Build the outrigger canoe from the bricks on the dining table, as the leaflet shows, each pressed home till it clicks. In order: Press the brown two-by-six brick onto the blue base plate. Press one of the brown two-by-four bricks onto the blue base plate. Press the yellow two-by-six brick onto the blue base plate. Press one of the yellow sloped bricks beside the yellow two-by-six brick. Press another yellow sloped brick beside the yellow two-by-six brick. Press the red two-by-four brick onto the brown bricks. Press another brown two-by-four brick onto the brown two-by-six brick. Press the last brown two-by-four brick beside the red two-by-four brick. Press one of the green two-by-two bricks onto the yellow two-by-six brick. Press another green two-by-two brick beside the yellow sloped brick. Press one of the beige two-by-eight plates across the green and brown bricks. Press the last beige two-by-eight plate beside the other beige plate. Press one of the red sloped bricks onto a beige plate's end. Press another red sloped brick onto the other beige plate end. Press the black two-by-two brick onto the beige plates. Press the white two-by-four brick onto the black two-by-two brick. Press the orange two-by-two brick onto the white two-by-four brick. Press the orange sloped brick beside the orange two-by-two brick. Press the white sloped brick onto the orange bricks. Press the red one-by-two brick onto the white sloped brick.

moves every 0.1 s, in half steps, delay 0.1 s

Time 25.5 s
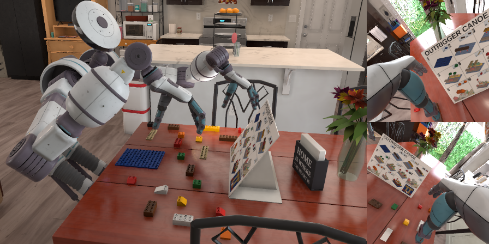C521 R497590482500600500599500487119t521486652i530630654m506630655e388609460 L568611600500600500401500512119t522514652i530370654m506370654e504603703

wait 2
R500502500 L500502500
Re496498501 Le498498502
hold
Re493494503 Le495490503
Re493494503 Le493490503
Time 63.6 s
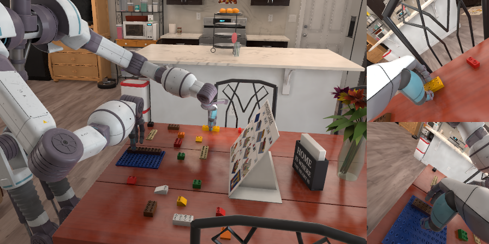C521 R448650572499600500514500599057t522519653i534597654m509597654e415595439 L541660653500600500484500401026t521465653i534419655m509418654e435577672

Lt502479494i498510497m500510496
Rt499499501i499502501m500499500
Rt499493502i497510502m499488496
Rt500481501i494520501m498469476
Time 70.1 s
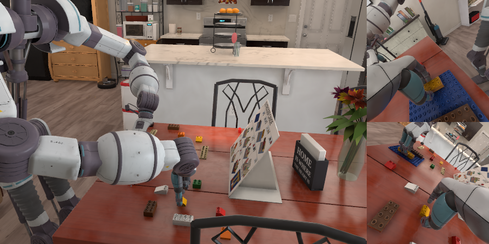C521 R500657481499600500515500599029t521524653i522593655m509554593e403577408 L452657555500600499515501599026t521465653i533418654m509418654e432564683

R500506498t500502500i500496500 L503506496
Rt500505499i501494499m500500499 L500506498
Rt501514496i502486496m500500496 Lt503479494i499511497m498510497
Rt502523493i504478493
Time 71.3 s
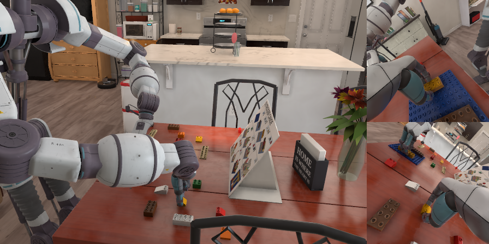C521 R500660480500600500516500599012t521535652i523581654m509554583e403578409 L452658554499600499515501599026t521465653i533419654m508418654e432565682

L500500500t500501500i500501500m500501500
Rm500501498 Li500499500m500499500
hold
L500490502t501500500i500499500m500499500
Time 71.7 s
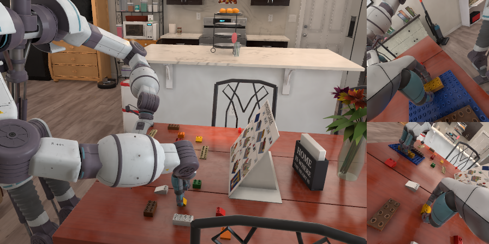C521 R500660480500600500516500599012t521535653i523581654m509555579e403578409 L452658554499600499515501599029t521467653i534417655m508417655e432565682

L500472502500496500500i500499500m500499500
L497460504500486500500t500505500i500495500m500495500
L492462509500470500500t500509500i500491500m500491500
L487476514502454500500t500507500i500493500m501493500
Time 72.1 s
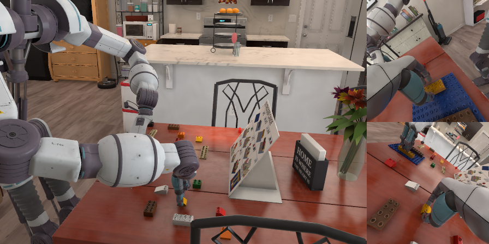C521 R500660480500600500516500599012t521535653i523581654m509556579e403577409 L452652555499600499508501600035t521469653i534414655m508414655e431563684

L485488517502442498500t500504500
L483496517500436498500
L482500519500432498500
L485506517500436498500
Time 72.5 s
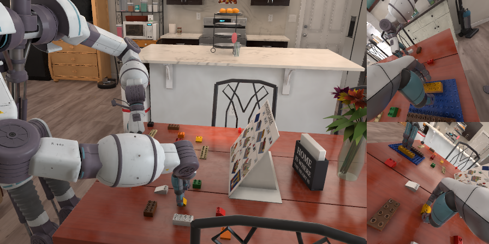C521 R500660480500600500515500599012t521535653i523581654m509556579e403578409 L449650558499600500468500595046t521475653i534409655m509408655e422562690

L490514512500452498500e466524506
L495522507500470498500
L497526504500486498500
L497532504498496500500
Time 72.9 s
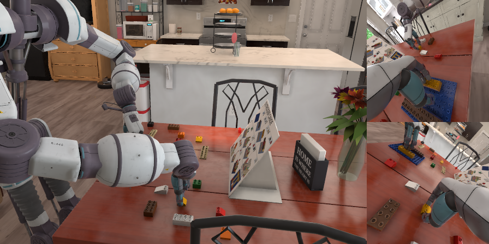C521 R500659480500600500516500599012t521535653i523581654m509556579e403578409 L447652560500600500441500581046t521475653i534409655m509408655e415566692

L500540508492500500500
L500552510
L498546502514500503500
L497532495528498503500i500496502m500496503
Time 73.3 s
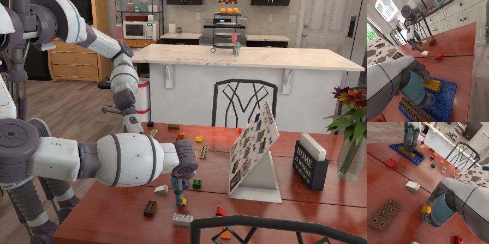C521 R500660480500600500515500599012t521535653i523581654m509556579e403577409 L448655560502600493441507580043t521475653i534411653m509411652e412566693

L498518500519498506500
L498502510505500507500i501494503m501495503
L500488512499502506500i502493502m501495502
L505476505i502495501
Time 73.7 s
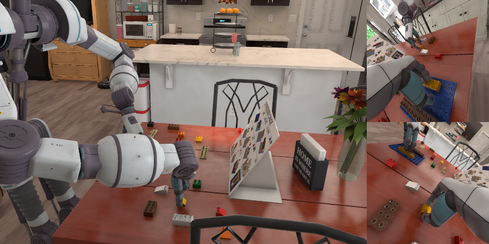C521 R500660481499600500515500599012t522535653i523581654m509555579e403578409 L447654560501600499440502580047t521475653i533409655m509408655e414569691

L521470494i501500500m500499500
L531474485i500502499m500502499
L527484487i499503499
L516492493
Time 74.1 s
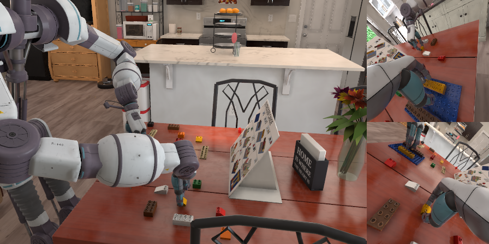C521 R500660480500600500516500599012t521535653i523581654m509555579e403578409 L451649559500600499441501580048t521475653i534407655m510407655e416567691

L506498499
hold
hold
L500500500
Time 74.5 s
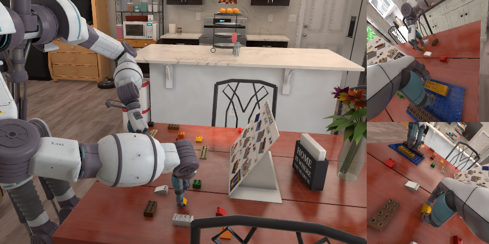C521 R500659480500600500515500599012t521535653i523581654m509555579e403577409 L453648558500600500441500580047t521475653i534409654m510408655e417567690

Lt500501500i500499500m499499500
L520488502t500505500i500495500m499496500
L548474503t500506500i500494500m500495500
L553468512
L532476522
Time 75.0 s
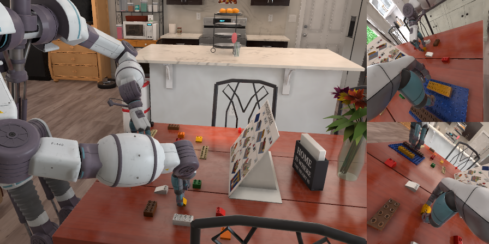C521 R500659480500600500516500599012t521535653i523581654m509555579e403577409 L457645558500600500441500580054t521479653i534405655m509405655e419566690

L503486525
L484492519
L482498511
L489500504
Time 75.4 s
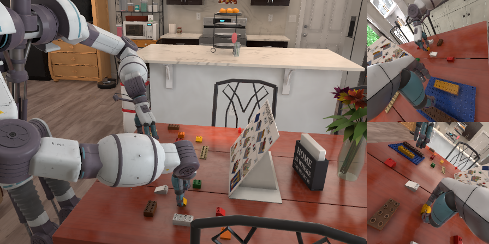C521 R500660480500600500515500599012t521535653i523581654m509555579e403577409 L460641563500600500441500580058t521481653i534403654m509403655e418560693

hold
hold
hold
Li500499500
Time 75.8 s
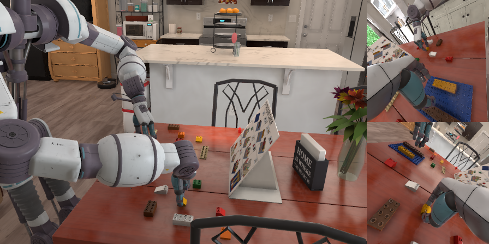C521 R500660480500600500516500599012t521535653i523581654m509555579e403578409 L459641563500600500441500580058t521481653i534403654m509403655e418559693

Lt500505501i498493501m499507497
Lt500516502i494483502m498527481
Lt501523501i492474500m498539458
Rt504522493 Lt501524498i493477497m500531448
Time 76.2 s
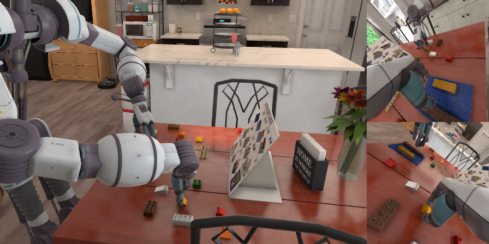C521 R500660480500600500516500599012t521535653i523581654m509555579e403577409 L458641563500600500441500580061t521484654i533399655m509408653e418559693

Lt500518497i493486496m501515460
Lm501504484
Lm501501493
hold
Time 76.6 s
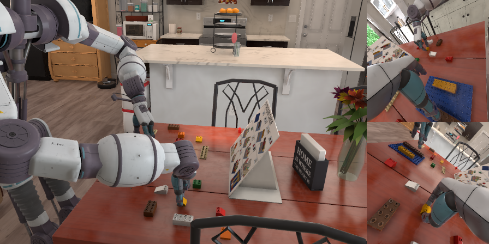C521 R500660480500600500516500599012t522535653i523581654m509555579e403578409 L458641563500600500441500580082t521513652i522376654m508445597e418559693

hold
hold
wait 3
R497480507 L514500513500494500500t501493501i500503500
R490462521 L533502529500488500500t501489501i500506500
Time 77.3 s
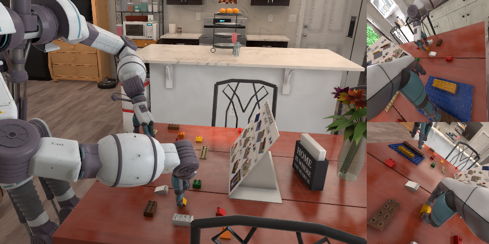C521 R500660480500600500516500599012t522535653i523581654m509555579e403578409 L458641563500600500441500580083t521514652i522376654m509446593e418559693

R476452551 L563500554500478500500t500487501i500508500e495464515
R460462582e503490494 L588502575500470500500t500489501i500507499e495456517
R447476612e509498506 L607500591500462500500t499489500i499508499
R442484625e513506517 L614500597500460500500t500489500i500509500
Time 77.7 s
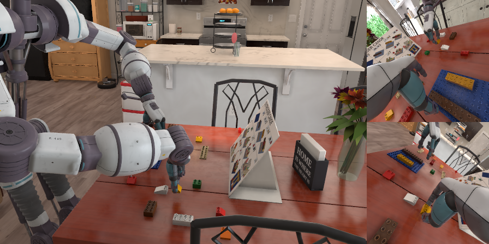C521 R495651492500600499516501599012t522535653i523581654m509555579e403575407 L473641575500600500428500569062t522499653i522387655m509446593e417553696

R436496635e515518527 L616502599500460498500t500489500i500510500
R436500635502502500500e520524532 L616506599502460498500t500489500i500511500
R436500635 L618510599502460498500t500497500i500503500m500500499
R437500631 L616518597500458500500t500485499i501514499m500500497
